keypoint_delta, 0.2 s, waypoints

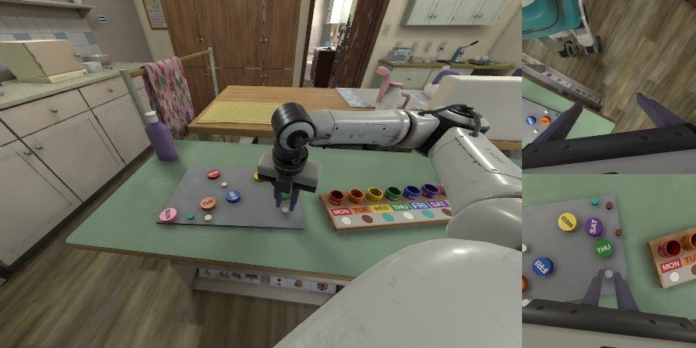R 70 380 322, 7 98 19, 94 0 -35, 27. L -392 180 39, 0 100 0, -85 0 -52, 128. Head -32 40. Camera 1364, 0 64 77, 100 0 0

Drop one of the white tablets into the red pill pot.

R500516501 L500500500500500500500500500 E501501
